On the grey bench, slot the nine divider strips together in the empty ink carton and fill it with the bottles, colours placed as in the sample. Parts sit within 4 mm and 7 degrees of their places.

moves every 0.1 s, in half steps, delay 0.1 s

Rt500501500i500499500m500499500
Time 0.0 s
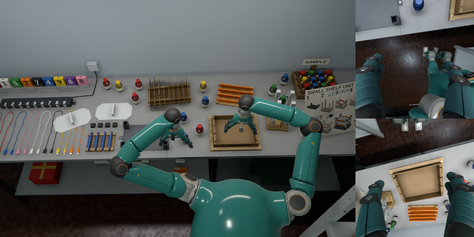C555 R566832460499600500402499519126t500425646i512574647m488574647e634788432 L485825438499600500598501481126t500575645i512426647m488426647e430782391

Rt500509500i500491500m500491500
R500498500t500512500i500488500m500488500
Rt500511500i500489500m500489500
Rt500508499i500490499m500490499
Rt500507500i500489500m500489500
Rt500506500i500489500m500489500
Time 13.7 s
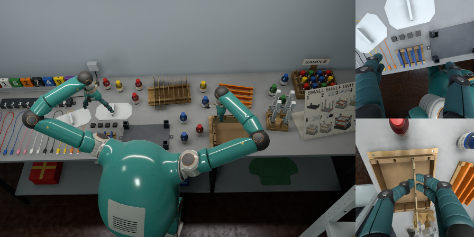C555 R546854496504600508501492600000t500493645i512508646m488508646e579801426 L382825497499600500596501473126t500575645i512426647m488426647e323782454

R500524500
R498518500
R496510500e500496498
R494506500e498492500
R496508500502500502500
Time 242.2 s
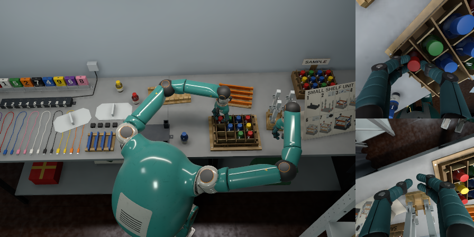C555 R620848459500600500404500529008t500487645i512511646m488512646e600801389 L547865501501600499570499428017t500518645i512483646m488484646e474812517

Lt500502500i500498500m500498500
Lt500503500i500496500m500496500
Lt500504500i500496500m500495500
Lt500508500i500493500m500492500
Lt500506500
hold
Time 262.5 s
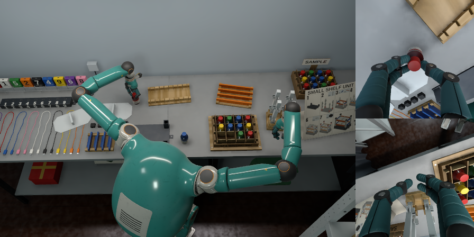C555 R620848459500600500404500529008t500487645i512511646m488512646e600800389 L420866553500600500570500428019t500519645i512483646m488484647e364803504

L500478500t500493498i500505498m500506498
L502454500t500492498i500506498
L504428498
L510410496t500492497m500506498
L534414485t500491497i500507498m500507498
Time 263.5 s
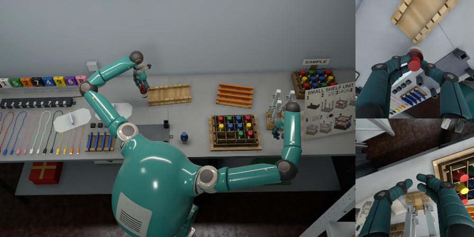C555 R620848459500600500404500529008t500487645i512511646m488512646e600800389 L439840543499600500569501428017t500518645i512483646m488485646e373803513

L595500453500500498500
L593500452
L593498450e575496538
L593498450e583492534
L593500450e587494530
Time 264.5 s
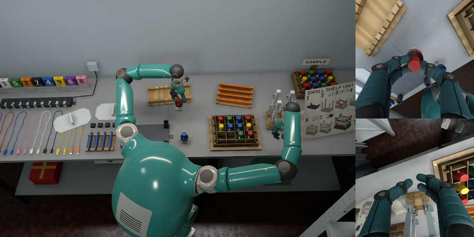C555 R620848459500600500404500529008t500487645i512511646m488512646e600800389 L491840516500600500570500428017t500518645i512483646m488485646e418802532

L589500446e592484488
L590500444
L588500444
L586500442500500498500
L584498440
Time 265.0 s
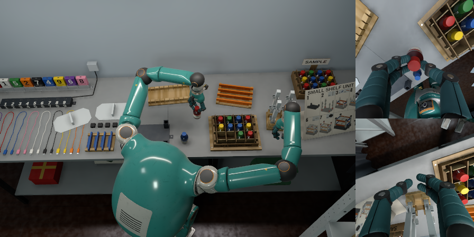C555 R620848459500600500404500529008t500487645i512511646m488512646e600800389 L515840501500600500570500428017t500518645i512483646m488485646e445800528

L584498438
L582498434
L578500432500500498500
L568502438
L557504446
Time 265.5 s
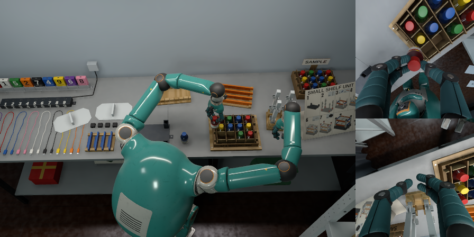C555 R620848459500600500404500529008t500487645i512511646m488512646e600800389 L538840483501600499570499428017t500518645i512483646m488485646e470798516

L541508459
L525512477
L510508490
L502502498500500498500
hold
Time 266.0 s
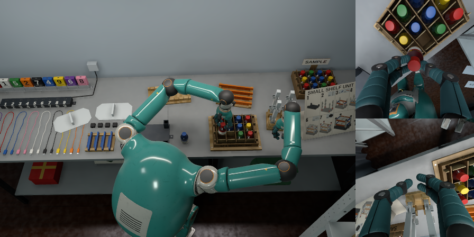C555 R620848459500600500404500529008t500487645i512511646m488512646e600800389 L546842475501600499570499428017t500518645i512483646m488485646e480799507

hold
hold
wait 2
L498516498e500502502
L498530496502500502500e500506502
L498530498
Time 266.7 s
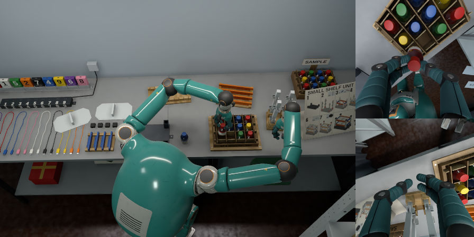C555 R620848459500600500404500529008t500487645i512511646m488512646e600800389 L546845475501600500570499428017t500518645i512483646m488485646e479799508

L500522500
L500522500
L500522500
L500528500
L500534500
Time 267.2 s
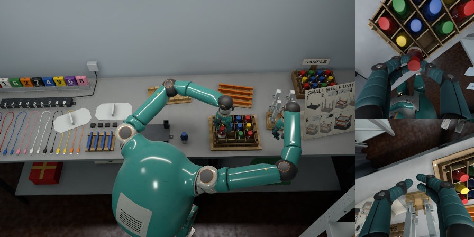C555 R620848459500600500404500529008t500487645i512511646m488512646e600800389 L546852475501600500570499428017t500518645i512483646m488485646e480802509

L500538500
L500538500
L500536500
L500532500
L500524498
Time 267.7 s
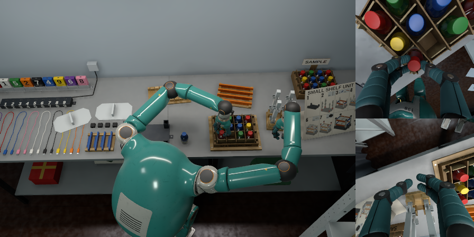C555 R620848459500600500404500529008t500487645i512511646m488512646e600800389 L546862475501600500570499428017t500518645i512483646m488485646e480808510

L500518500
L500510500
hold
hold
L500500500
hold
L500500500
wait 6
Lt500495499i500504499m500503499
Lt500501500i500499500m500499500
Lt500502500i500498500m500498500
Lt500503500i500497500m500497500
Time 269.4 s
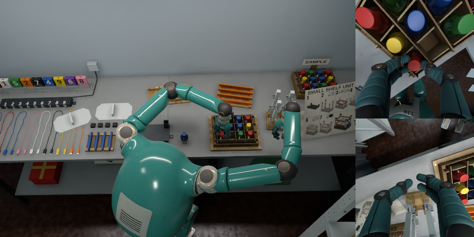C555 R620848459500600500404500529008t500487645i512511646m488512646e600800389 L546865475501600500570499428020t500520646i512482646m488484646e480810511

Lt500504500i500496500m500496500
Lt500507500i500493500m500492500
Lt500505500m500492500
hold
hold
Li500499500
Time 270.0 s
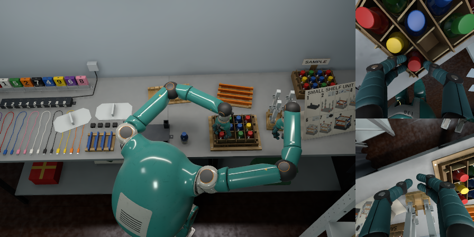C555 R620848459500600500404500529008t500487645i512511646m488512646e600800389 L546865475501600500570499428035t500527646i512475646m488475646e480810511

L498490500
L494474500
L474464499
L444464503
L422472504
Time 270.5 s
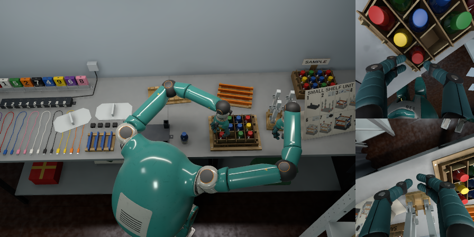C555 R620848459500600500404500529008t500487645i512511646m488512646e600800389 L542859475501600500570499428035t500527646i512474646m488474646e478807512

L412486504
L406494504498500502500
L406498504
L406500504
L406500506
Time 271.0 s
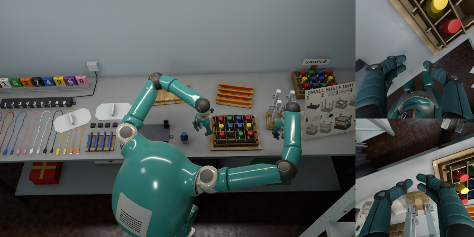C555 R620848459500600500404500529008t500487645i512511646m488512646e600800389 L516856476501600500570499428035t500527646i512474646m488474646e461804523

L412500504
L422498502e439490518
L442500502500500504500
L462500503
L478500501
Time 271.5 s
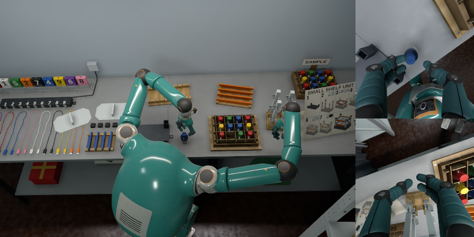C555 R620848459500600500404500529008t500487645i512511646m488512646e600800389 L496857477500600501570500428035t500527646i512474646m488474646e444803530

hold
hold
hold
hold
hold
hold
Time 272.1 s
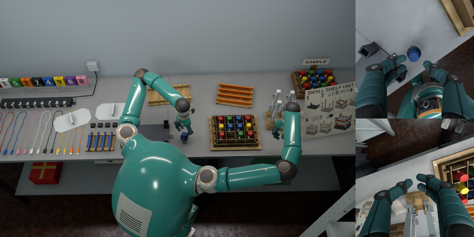C555 R620848459500600500404500529008t500487645i512511646m488512646e600800389 L494857477500600500570501428035t500527646i512474646m488474646e442803530

L500512502
L498526506
L498534506
L498534504
L498530500
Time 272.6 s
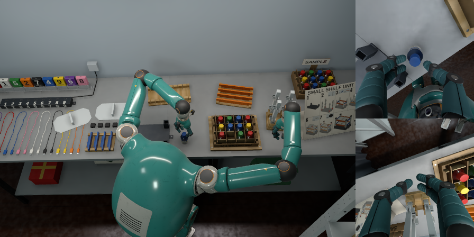C555 R620848459500600500404500529008t500487645i512511646m488512646e600800389 L493862478500600500570501428035t500527646i512474646m488474646e442806531

L500522498
L500512500
L500504500
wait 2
Lt500496500i500504500m500503500
Lt500495500m500504500
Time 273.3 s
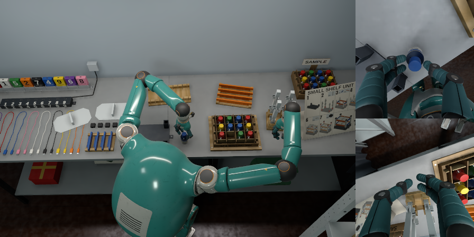C555 R620848459500600500404500529008t500487645i512511646m488512646e600800389 L493866478500600500570500428035t500527646i512474646m488474646e442809532

Lt500495500i500504500
Lt500495500i500504500m500504500
Lt500495500i500504500m500504500
Lt500499500i500504500m500504500
Lt500501500i500504500m500504500
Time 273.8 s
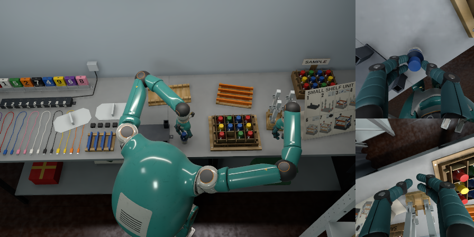C555 R620848459500600500404500529008t500487645i512511646m488512646e600800389 L493866478500600500570500428024t500520646i512480646m488479646e442809532

Li500504500m500504500
Li500499500m500504500
Li500499500m500504500
Lm500504500
Lt500496498i500503499m500501499
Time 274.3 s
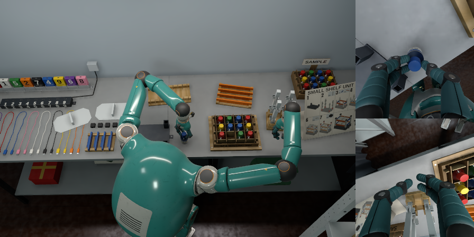C555 R620848459500600500404500529008t500487645i512511646m488512646e600800389 L493866478500600500570501428022t500521646i512482647m488484646e442809532

Lt500493498i500506499m500503499
Lt500494498i500505499m500502499
Lm500503499
Lt500494499i500504499m500504499
L500496500t500493498i500505498m500505498
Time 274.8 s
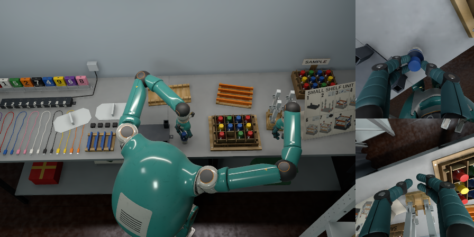C555 R620848459500600500404500529008t500487645i512511646m488512646e600800389 L493866478500600500570500428019t500520645i512484646m488484646e442809532

L500478500
L500456500i500506498m500506498
L504430500e492456492
L510414500e498448486
L534414499t500491497i500506498m500507498e521454481
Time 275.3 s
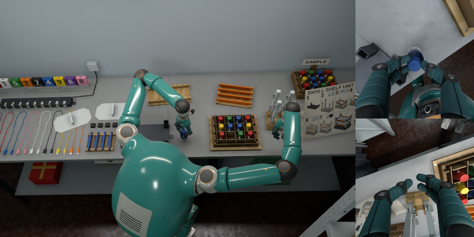C555 R620848459500600500404500529008t500487645i512511646m488512646e600800389 L494857478500600500570500428018t500519645i512484646m488484646e442803531

L560428496498500500500t500490496i500506498m500508497e545466475
L582452496i500506498m500509497e561478472
L594474496500500498500
L600490497
L602498495
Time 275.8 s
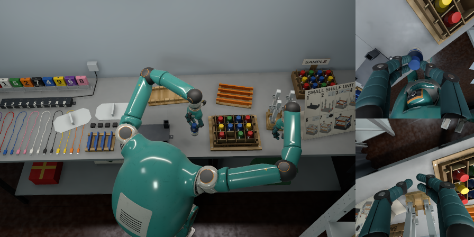C555 R620849459500600500404500529008t500487645i512511646m488512646e600800389 L511841477500600499570500428017t500519645i512486646m488484646e454795524

L602502495
L602502497
L600502497
L600500497500500496500
L592500496
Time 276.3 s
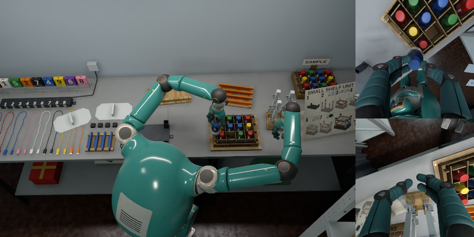C555 R620848459500600500404500529008t500487645i512511646m488512646e600800389 L539840476500600499570499428017t500519645i512486646m488484646e475797511

L580504496
L558508498
L534510499
L514508502
hold
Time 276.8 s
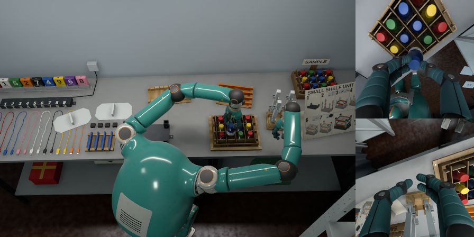C555 R620848459500600500404500529008t500487645i512511646m488512646e600800389 L558842475501600498569498428017t500519645i512486646m488484646e488799497

L500500500502500498500
hold
hold
hold
hold
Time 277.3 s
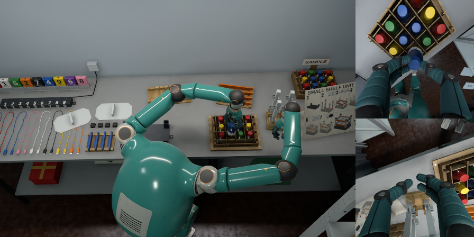C555 R620848459500600500404500529008t500487645i512511646m488512646e600800389 L559842475502600499569498428017t500519645i512486646m488484646e488799497

hold
hold
L498500500
Lt500491497m500510496
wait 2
L504506500500500504500
L506512500502500508500
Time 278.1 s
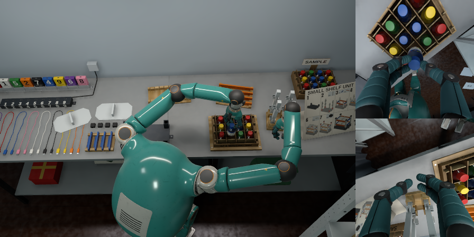C555 R620848459500600500404500529008t500487645i512511646m488512646e600800389 L559842475502600499570498428017t500519645i512486646m488484646e488799498

L504516500502500506500
L500514500502500502500
L498508500
hold
hold
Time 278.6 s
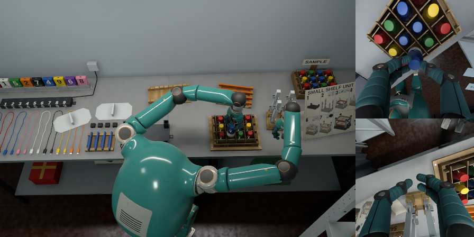C555 R620848459500600500404500529008t500487645i512511646m488512646e600800389 L559846475498600501570502428017t500519645i512486646m488484646e490801495

hold
L500504500
L500508500
L500510500
L500510500
L500510500
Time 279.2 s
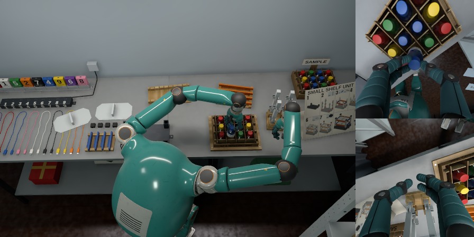C555 R620848459500600500404500529008t500487645i512511646m488512646e600800389 L559848475498600501570502428017t500519645i512486646m488484646e490801496

L500508500
L500504500
hold
L500500500
hold
L500502500
L500514500
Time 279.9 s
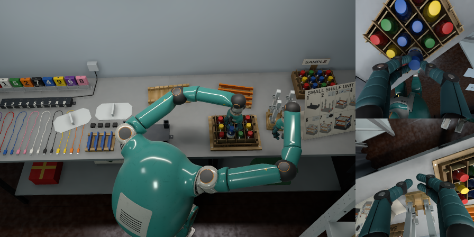C555 R620848459500600500404500529008t500487645i512511646m488512646e600800389 L559849475498600501570502428017t500519645i512486646m488484646e490802496

L500528500
L500536500
L500536500
L500534500
L500530500
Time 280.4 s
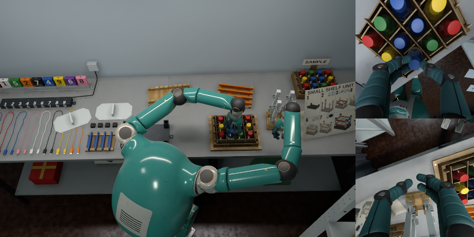C555 R620848459500600500404500529008t500487645i512511646m488512646e600800389 L559857475498600501570502428017t500519645i512486646m488484646e490806498

L500526500
L500518500
L500508500
L500502500
hold
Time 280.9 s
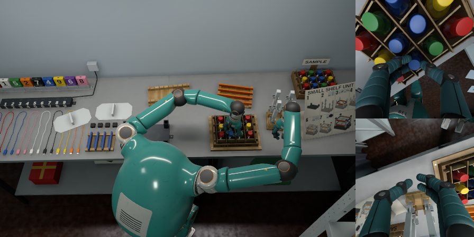C555 R620848459500600500404500529008t500487645i512511646m488512646e600800389 L559863475498600500570502428017t500519645i512486646m488484646e490810499

hold
Lt500496499i500503499m500505498
Lt500501500i500501500m500501500
Lt500502500i500498500m500499500
Lt500502500i500497500m500497500
Lt500503500i500495500m500496500
Lt500508500i500489500m500490500
Lt500506500m500490500
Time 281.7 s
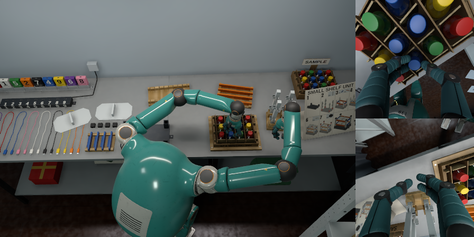C555 R620848459500600500404500529008t500487645i512511646m488512646e600800389 L559863475498600500570502428022t500522645i512483646m488481646e490810499

Li500493501m500493500
Lm500497500
Li500498501
L498488500i500499500
L492468502
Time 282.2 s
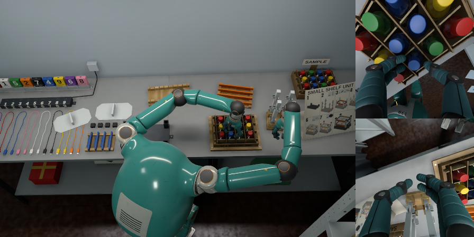C555 R620848459500600500404500529008t500487645i512511646m488512646e600800389 L559863475498600500570502428037t500528645i512474647m488473647e490810499

L474448509
L449436521
L429434528
L419438532e435458554
L419444532498500502500
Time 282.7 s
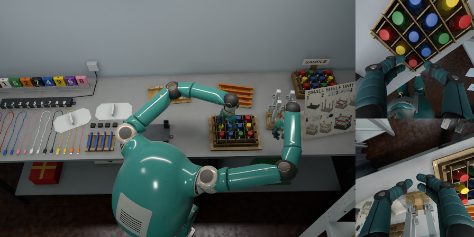C555 R620848459500600500404500529008t500487645i512511646m488512646e600800389 L549849479498600501570502428038t500528645i512473647m488473647e482802507

L423450530
L437460524
L456470517
L476484509e476482507
L492494504e488484500
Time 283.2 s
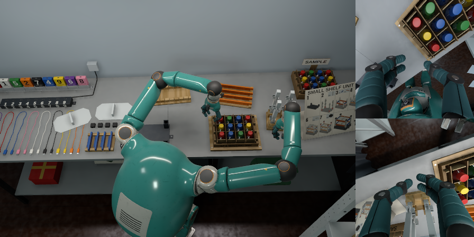C555 R620848459500600500404500529008t500487645i512511646m488512646e600800389 L530837487498600501570502428038t500528645i512473647m488473647e466795517

hold
hold
hold
hold
hold
